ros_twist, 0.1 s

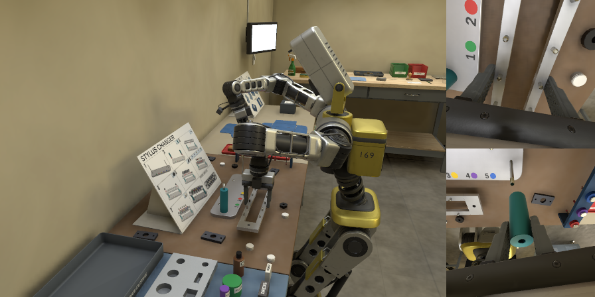R 391 -136 217, -33 -9 -94, 27 -96 0, 30. L 292 143 46, 1 0 -100, -100 -1 -1, 72. Base. Camera 87 1332 707, 26 -90 -35, -96 -27 0

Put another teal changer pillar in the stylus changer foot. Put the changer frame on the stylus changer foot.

right_twist: {linear: {x: 0.032, y: 0.017, z: -0.031}, angular: {x: 0.00, y: 0.00, z: 0.00}}
right_gripper: {position: 0.019}
left_twist: {linear: {x: 0.000, y: 0.000, z: 0.000}, angular: {x: 0.00, y: 0.00, z: 0.00}}
left_gripper: {position: 0.062}
cmd_vel: {linear: {x: 0.000, y: 0.000}, angular: {z: 0.00}}
